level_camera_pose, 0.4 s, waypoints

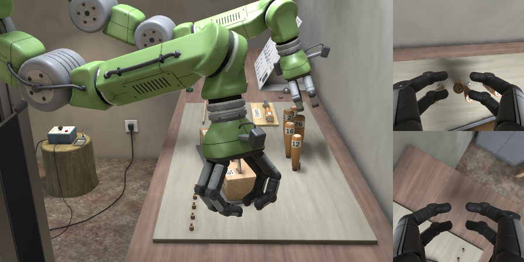R 62 394 623, 14 95 -28, -89 0 -45, 23, tips 18 -19 130, 18 20 131, -18 20 131, -18 -19 130. L 274 392 1108, 34 94 -5, -15 0 -99, 36, tips 18 26 131, 18 -26 131, -18 -26 131, -18 26 131. Base. Camera 535, -1 38 93, 100 3 0
R516598406514595472411500455023t500500500i500500500m500500500r500500500 L568598527534594495485500401036t500500500i500500500m500500500r500500500 B500500500

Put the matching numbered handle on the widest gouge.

Ri500501500 L568608527t500498500i500501500m500501500r500499500
